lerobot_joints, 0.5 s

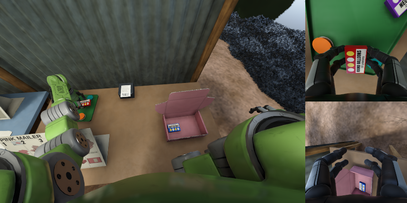R joints 82 -25 77 79 149 147 -123, 247 -576 246, 47 -18 -87, -88 0 -47, 43, tips 18 -30 146, 18 30 147, -18 30 147, -18 -29 147. L joints 28 44 20 21 149 102 -53, 597 477 44, 0 0 -100, 99 12 0, 47, tips 19 31 146, 18 -32 147, -18 -32 146, -18 31 146. Torso joints 717. Base. Camera 101 -9 769, 52 -7 -85, -14 -99 0
{"right_j1.pos": 82.0, "right_j2.pos": -25.5, "right_j3.pos": 76.9, "right_j4.pos": 78.7, "right_j5.pos": 149.2, "right_j6.pos": 146.7, "right_j7.pos": -123.4, "right_grip.pos": 34, "right_thumb_x.pos": 18.5, "right_thumb_y.pos": -29.7, "right_thumb_z.pos": 146.5, "right_index_x.pos": 18.4, "right_index_y.pos": 29.7, "right_index_z.pos": 146.7, "right_middle_x.pos": -18.4, "right_middle_y.pos": 29.5, "right_middle_z.pos": 146.5, "right_ring_x.pos": -18.4, "right_ring_y.pos": -29.5, "right_ring_z.pos": 146.8, "left_j1.pos": 28.5, "left_j2.pos": 44.1, "left_j3.pos": 19.8, "left_j4.pos": 20.8, "left_j5.pos": 148.6, "left_j6.pos": 101.6, "left_j7.pos": -53.0, "left_grip.pos": 37, "left_thumb_x.pos": 18.5, "left_thumb_y.pos": 30.8, "left_thumb_z.pos": 146.1, "left_index_x.pos": 18.4, "left_index_y.pos": -32.4, "left_index_z.pos": 146.6, "left_middle_x.pos": -18.4, "left_middle_y.pos": -32.0, "left_middle_z.pos": 146.4, "left_ring_x.pos": -18.4, "left_ring_y.pos": 31.3, "left_ring_z.pos": 146.1, "t1.pos": 717.3, "forward.pos": 0.0, "left.pos": 0.0, "turn_left.pos": 0.0}

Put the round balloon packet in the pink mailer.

{"right_j1.pos": 82.0, "right_j2.pos": -25.5, "right_j3.pos": 76.9, "right_j4.pos": 78.7, "right_j5.pos": 149.2, "right_j6.pos": 146.6, "right_j7.pos": -123.4, "right_grip.pos": 35, "right_thumb_x.pos": 18.9, "right_thumb_y.pos": -29.9, "right_thumb_z.pos": 146.7, "right_index_x.pos": 18.4, "right_index_y.pos": 30.3, "right_index_z.pos": 146.2, "right_middle_x.pos": -18.4, "right_middle_y.pos": 29.8, "right_middle_z.pos": 146.6, "right_ring_x.pos": -18.4, "right_ring_y.pos": -30.3, "right_ring_z.pos": 146.0, "left_j1.pos": 28.5, "left_j2.pos": 41.5, "left_j3.pos": 25.6, "left_j4.pos": 21.4, "left_j5.pos": 145.9, "left_j6.pos": 107.2, "left_j7.pos": -55.7, "left_grip.pos": 26, "left_thumb_x.pos": 18.5, "left_thumb_y.pos": 5.1, "left_thumb_z.pos": 137.3, "left_index_x.pos": 18.4, "left_index_y.pos": 5.3, "left_index_z.pos": 131.4, "left_middle_x.pos": -18.4, "left_middle_y.pos": 4.8, "left_middle_z.pos": 132.4, "left_ring_x.pos": -18.4, "left_ring_y.pos": -5.0, "left_ring_z.pos": 131.4, "t1.pos": 717.4, "forward.pos": 0.0, "left.pos": -0.2, "turn_left.pos": 0.0}
